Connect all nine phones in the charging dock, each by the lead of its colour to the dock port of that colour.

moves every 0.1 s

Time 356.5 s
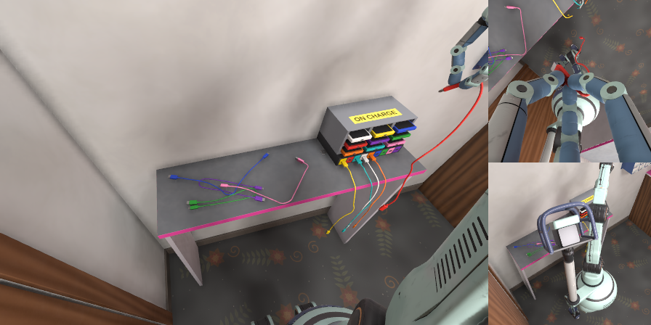C550 R605557347497600502553503415003t500484650i507502646m495503645e559513276 E485550

R527551500510515505500
R516556499513514506500
R507559499514514506500
R501559498515513505500
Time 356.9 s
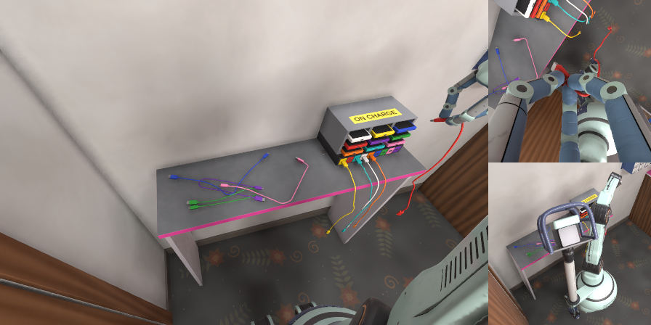C550 R613580348490597521533523408003t500484650i507502646m495503645e560512273 E485550

R499560499516511505500
R499560500516507504500
R500560500515504504500
R499561501515502504500
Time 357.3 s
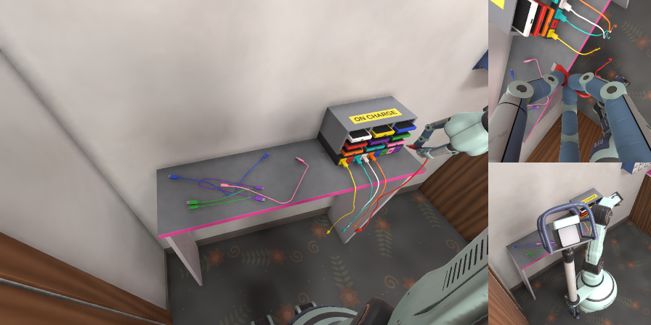C550 R613606349486589544520546413003t500484650i507502646m495503645e562512272 E485550

R499561502515501504500
R498561504513500503500
R497560507512500503500
R496558512511500503500
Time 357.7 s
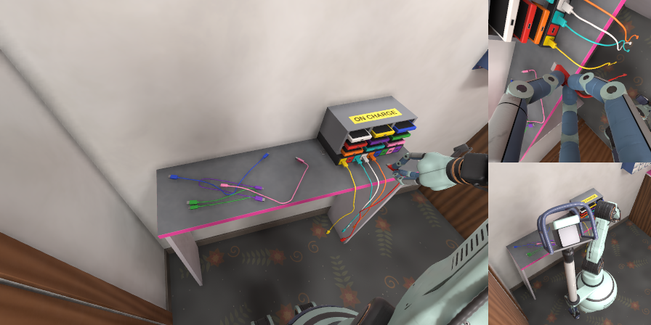C550 R613632351482577561516564424003t500484650i507502646m495503645e576519282 E485550

R495555518510500502500
R492551528509500502500
R489544536508500502500
R488535539507500501500
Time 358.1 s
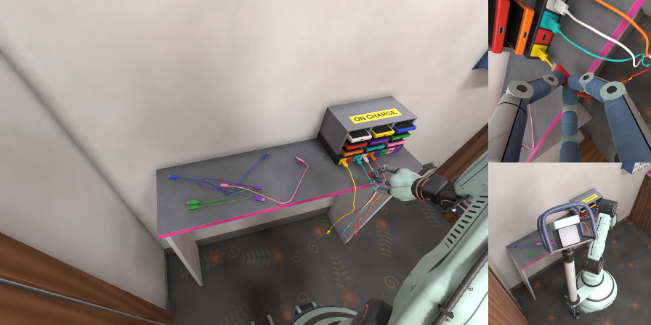C550 R610654363479568570513573433003t500484650i507502646m495503645e589534298 E485550

R489526539505500501500
R491516533
R492510527
R495504516501500500500
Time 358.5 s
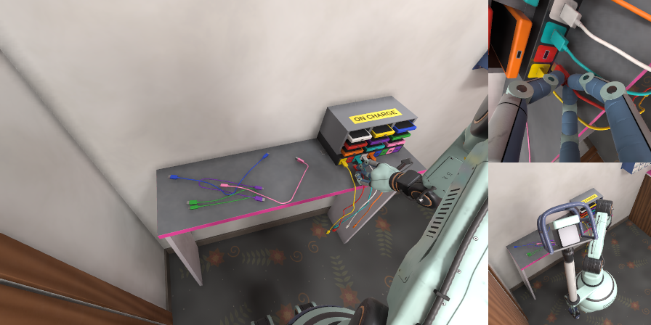C550 R606662377479565573512576436003t500484650i507502646m495503645e590544308 E485550

hold
hold
hold
hold
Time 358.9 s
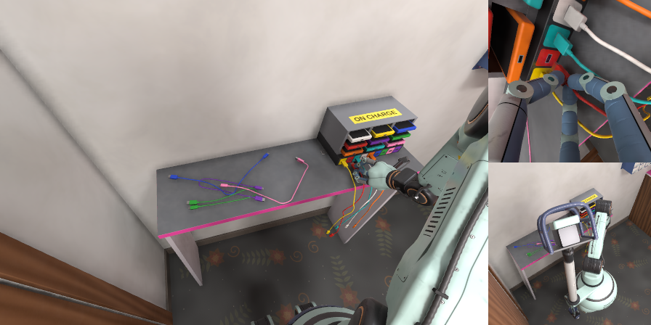C550 R605662378479564574512577437003t500484650i507502646m495503645e590544308 E485550

hold
hold
hold
hold
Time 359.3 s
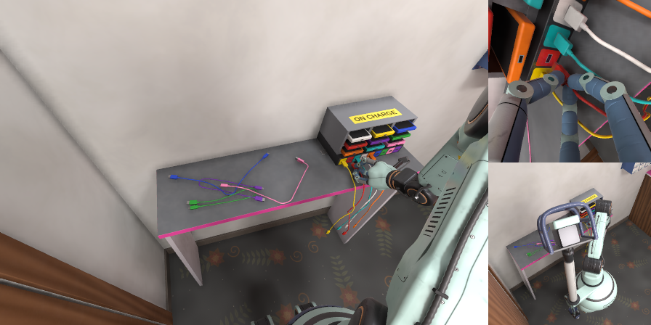C550 R605662378479564574512577437003t500484650i507502646m495503645e590544308 E485550

hold
hold
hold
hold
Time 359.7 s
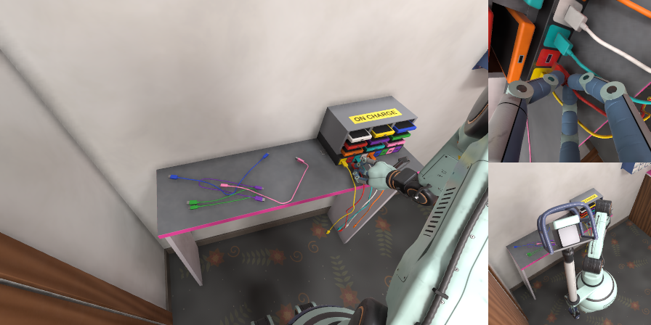C550 R605662378479564574512577437003t500484650i507502646m495503645e590544308 E485550

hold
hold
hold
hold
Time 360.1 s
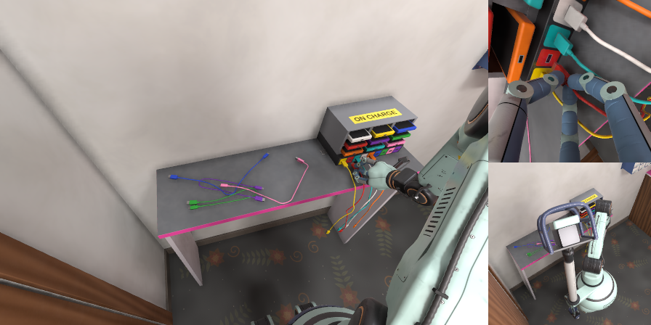C550 R605662378479564574512577437003t500484650i507502646m495503645e590544308 E485550

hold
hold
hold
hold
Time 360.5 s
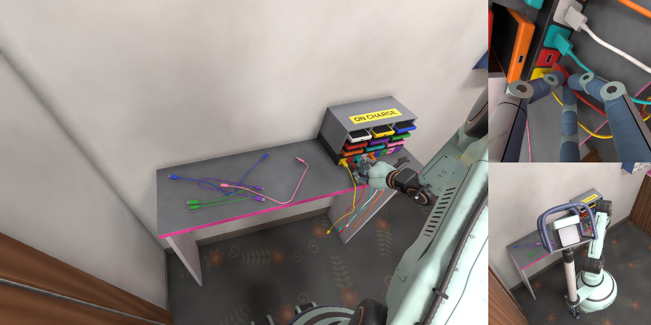C550 R605662378479564574512577437003t500484650i507502646m495503645e590544308 E485550

R499501500501500500500
R498502502504502499500
R498503505506504498500
R498502506505503499500
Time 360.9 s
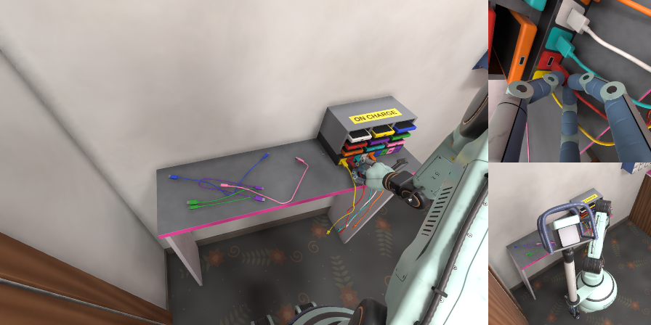C550 R605663380482560578511580441003t500484650i507502646m495503645e590545310 E485550

R498501505
R499500504
R499500504
R499500504t500508496
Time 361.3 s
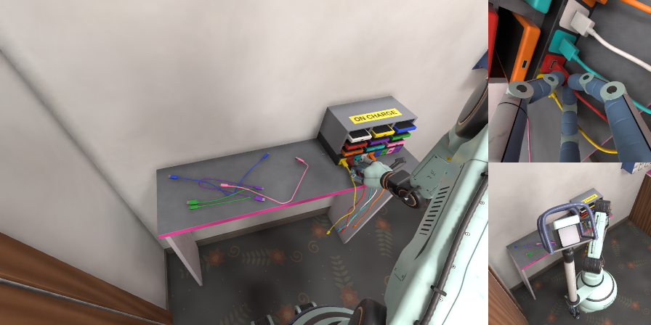C550 R604663382482559579511581442003t500484650i507502646m496503645e589546311 E485550

R499500503t500513492i493491494
R499500503t500516490
R499500504t500519488i493490494
Rt500520488
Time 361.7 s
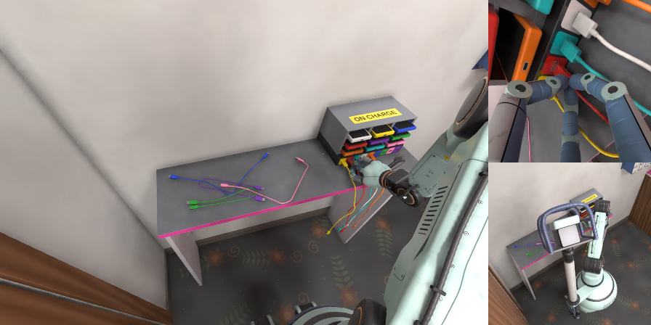C550 R604663383482559579511581442000t500491645i508504646m496505646e589547311 E485550

Rt500519490i493488493
hold
hold
hold
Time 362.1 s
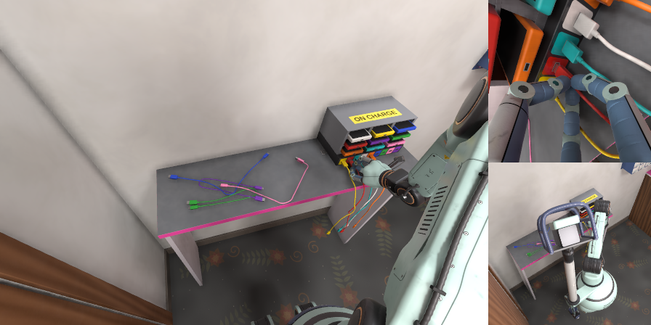C550 R604663383482559579511581442000t500493645i508505647m496506646e589547311 E485550

R500501501t500496503
Rt500493505i493487493
R499501503t500492505
R499500506t500494505
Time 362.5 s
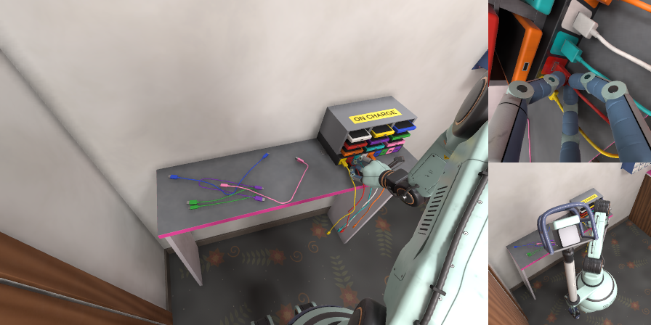C550 R604663383482559579511581442004t500485650i508502646m496504645e589547311 E485550

R498500507t500501501
R498500508t500507497i493490494
R498500509
R497500510
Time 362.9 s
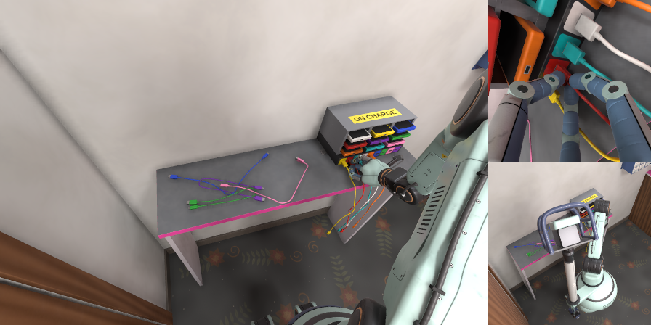C550 R603663384482559579511580442004t500485649i509503646m497504645e588547312 E485550

hold
R498500508
hold
R498500508501500499500t500506496
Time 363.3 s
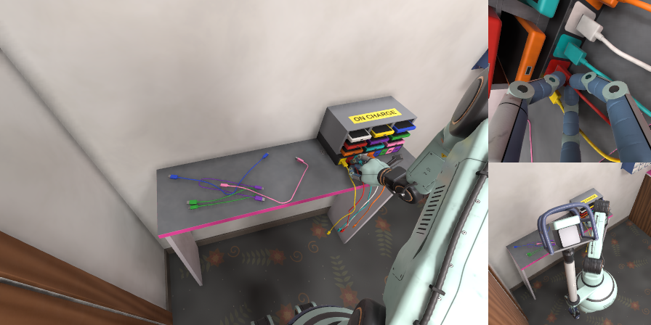C550 R603663385483559578511580442004t500486649i508504646m496505645e588547312 E485550

Rt500510493
Rt500513491
Rt500515490i494490495
R499500505t500515492
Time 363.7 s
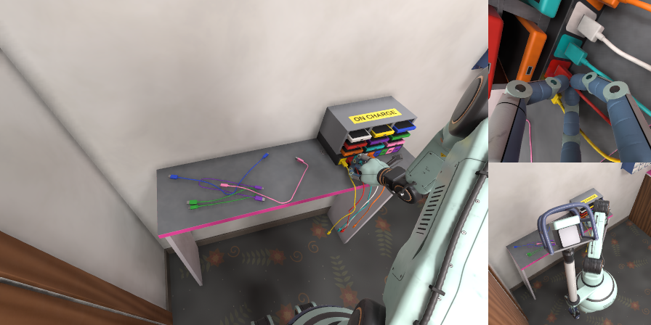C550 R603663385483559579511580442001t500491644i509505646m497506645e588547312 E485550

R500501501t500514495
R500501500
Rt500498503
Rt500495503
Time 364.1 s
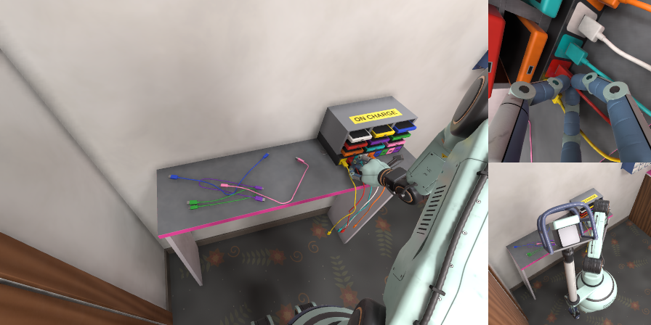C550 R603662384483559579511581442001t500491646i509505647m496506646e588546312 E485550

Rt500494503
Rt500495503
Rt500488500i507505499m493505500
Rt500491498i506506500m494505500
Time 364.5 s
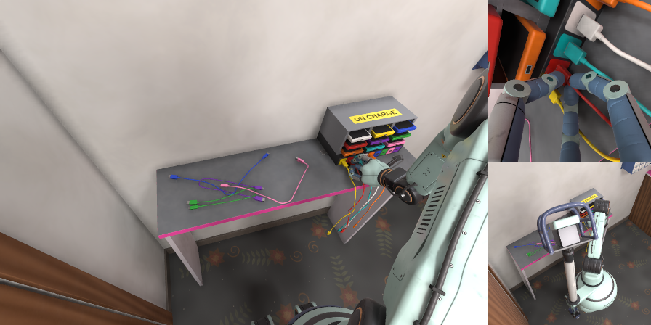C550 R603663384483559579512581442008t500482648i510504645m495505644e588547312 E485550

R500500501t500491498i506507500m494506500
Rt500496499i508508501m492507501
Rt500499500i503502501m491505503
Rt500502500i500499501m494501503
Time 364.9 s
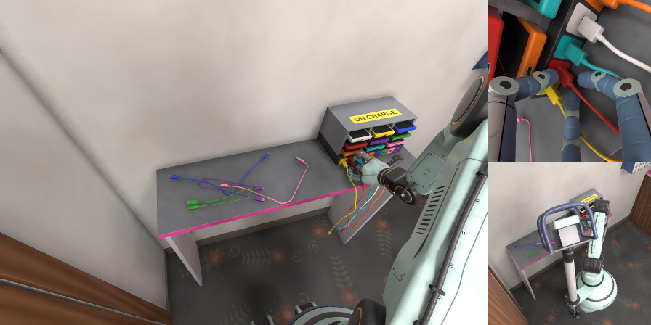C550 R603663384483559579512581442021t500477646i516510646m489510645e588547312 E485550

Rm496499502
Ri498498501m498498502
Rt500501501m498499501
hold
hold
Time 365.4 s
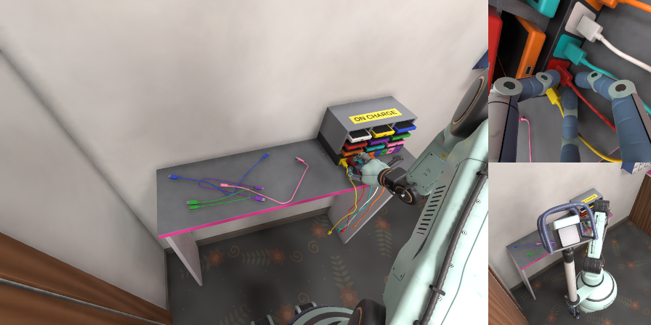C550 R603663384483559579512581442018t500479647i513508647m488508646e588547312 E485550

hold
hold
R502492492499500500500
R502482483498499500500
R493472477493494499500
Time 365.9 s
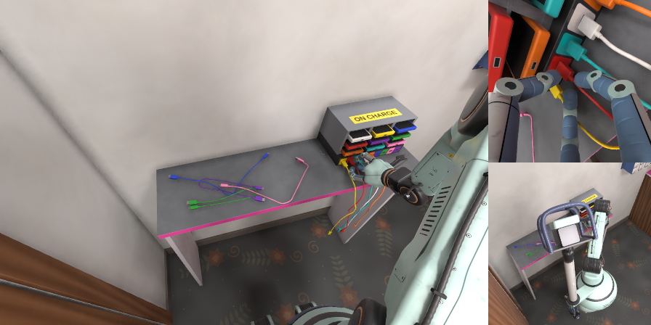C550 R604659380482560578512580441018t500479647i513508647m487508646e588543308 E485550

R481467478487489497500
R468469485482486494500
R460476495479484492500
R459484504480484491500
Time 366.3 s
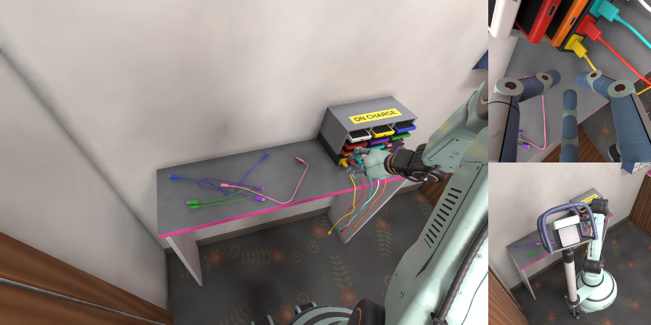C550 R591647373475578557530562428018t500479647i513508647m487508647e574528299 E485550

R460491510481484491500
R461497514482484490500
R461501517483484488500
R458507522482483486500
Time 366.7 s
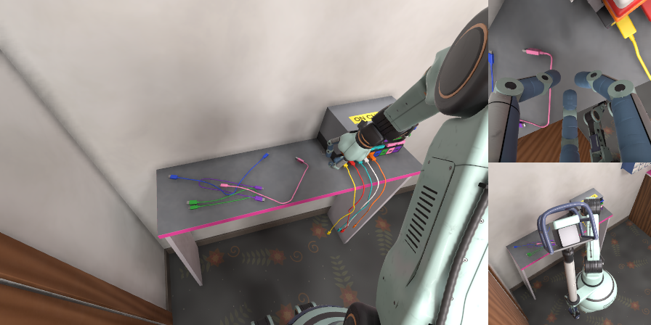C550 R573646378479594528556535425018t500479647i513508647m487508647e562528302 E485550

R456513528482482485500
R461520529485485485500
R469524526489488487500
R481524517494492492500
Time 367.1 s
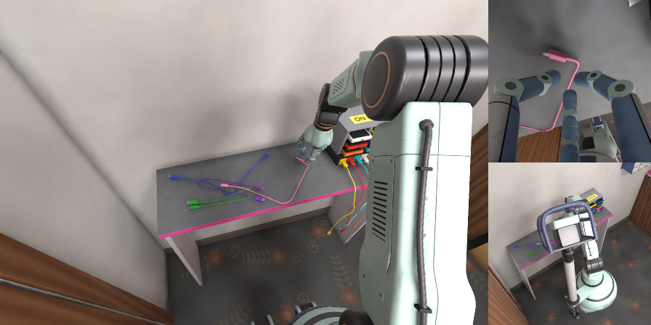C550 R557653389497600502576504435018t500479647i513508647m487508647e552541317 E485550

R492522507497496496500
R498513501
R500505500
hold
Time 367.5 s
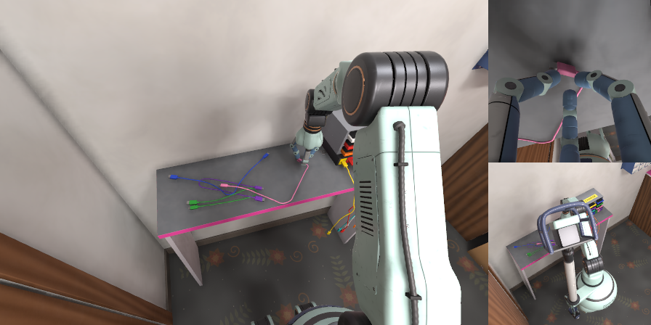C550 R555660391500600499579499438018t500479647i513508647m487508647e550546322 E485550

hold
Rt500489500
hold
hold
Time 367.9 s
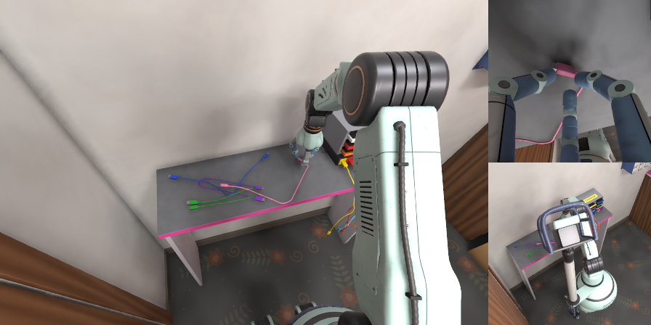C550 R555660391500600500579500438024t500471647i513508647m487508647e550546322 E485550

hold
hold
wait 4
R503501503500493500500
R506503505500487500500
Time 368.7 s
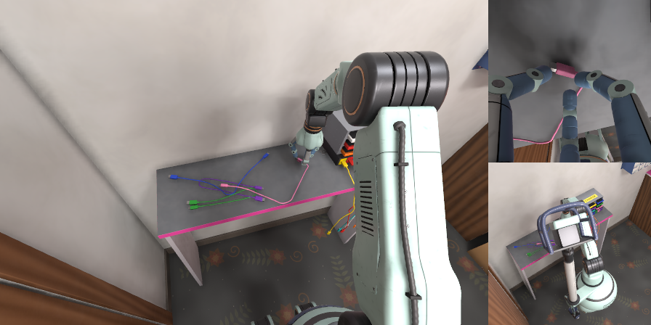C550 R555660391500600500581500442026t500468647i513508647m487508647e550546322 E485550

R505505504500491500500
R502505501
R499504499
R498503497
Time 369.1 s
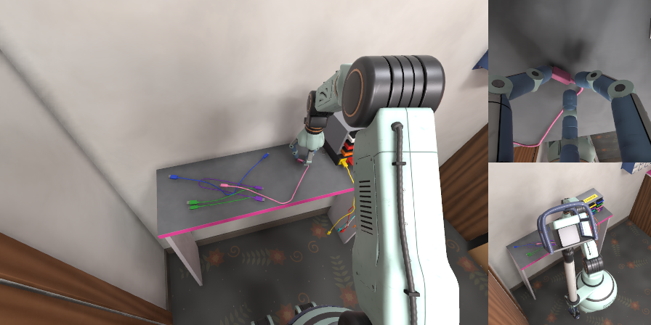C550 R556662392500600500586500448026t500468647i513508647m487508647e551548323 E485550

R498503496
R498503496t500499499
R498504497t500500499
R499505498t500501499
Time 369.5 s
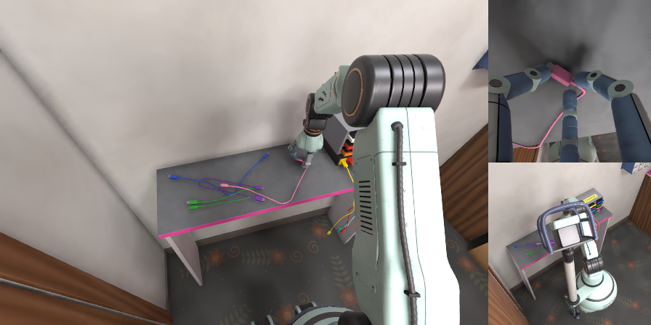C550 R555663391500600500586500448027t500467646i513508647m487508647e551547323 E485550

R500505498500500500500t500503499
R500505498t500504500
Rt500506501
R501504500t500506501
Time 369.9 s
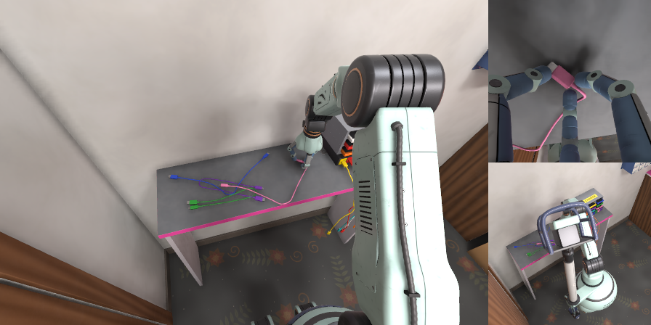C550 R555664390500600501586501448026t500468646i513508647m487508647e550547323 E485550

Rt500505501i501499499
hold
R502505499t500503500i500497499
Rt500502499i500496499
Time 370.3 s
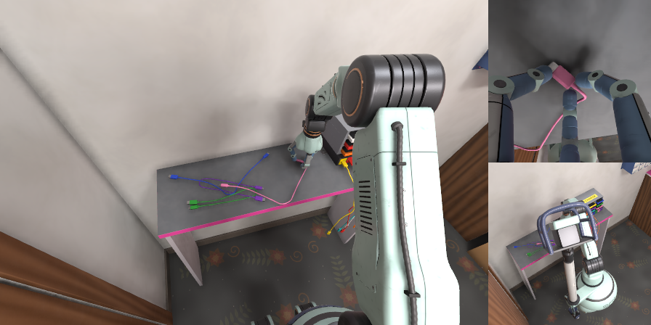C550 R555664390499600501586501448026t500469647i514508646m487508647e551547323 E485550

Rt500501498
R502504501
R502503501
hold
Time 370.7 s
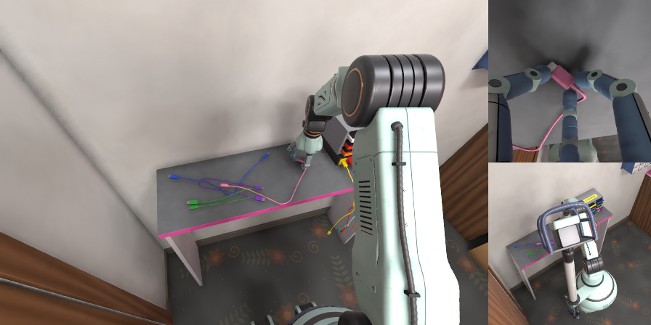C550 R555664390500600501586501448026t500468646i514507646m487508647e551547323 E485550

hold
R501502500
R501501500
Rt500501501i499501501
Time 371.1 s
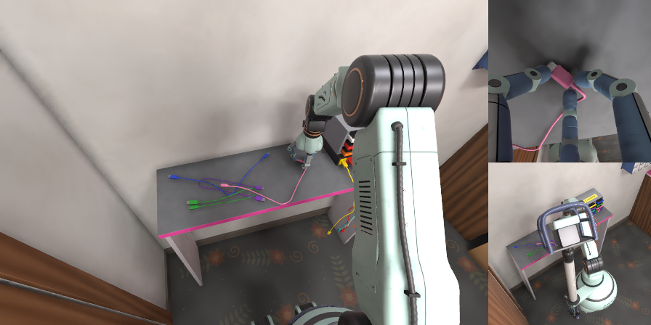C550 R555664390500600500586500448026t500468646i514507646m487508647e551547323 E485550

Rt500502502i499502502
Ri498502502
Rt500503501
Ri498499500
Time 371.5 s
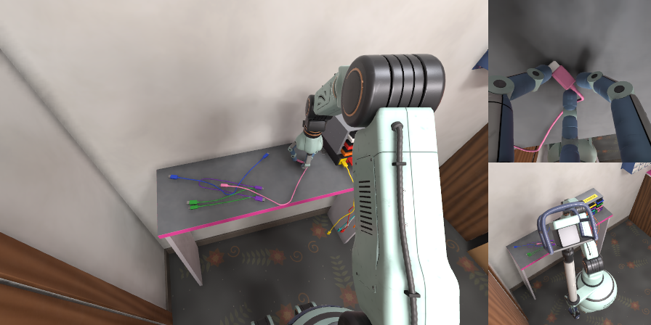C550 R555664390500600500586500448026t500468648i513510648m487508647e550547323 E485550

Rt500503498i499497498
hold
hold
R500498500t500498500i501498499
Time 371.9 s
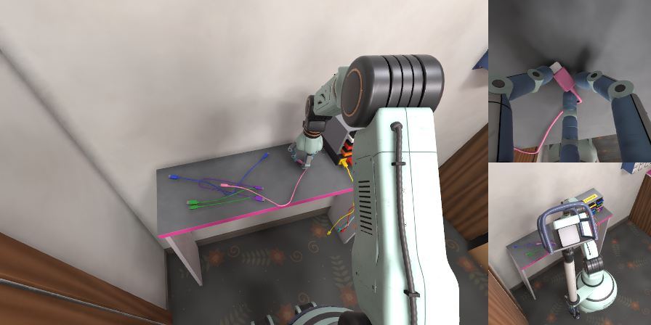C550 R555664390500600500586500448025t500470646i513508647m486508647e550547323 E485550

R500496500t500496500i501498499
R501494501i502498499
R502494503t500499500i501500500
R502495504t500501500i500501501
